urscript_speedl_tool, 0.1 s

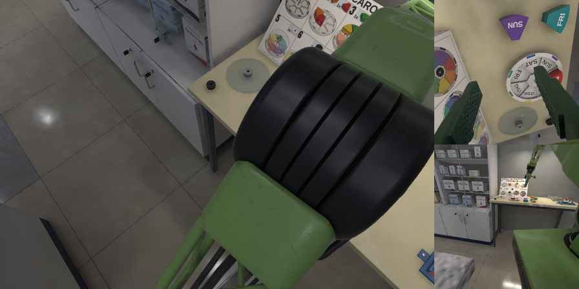R 308 628 437, -24 97 -1, -68 -17 -71, 64. Base. Camera 1596, -3 90 44, 100 3 0

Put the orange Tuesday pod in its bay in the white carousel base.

speedl(in_tool([0.200, -0.165, -0.053, -0.04, -0.33, -0.45]), a=5)
rq_move(99)
set_base([0.000, 0.000, 0.00])
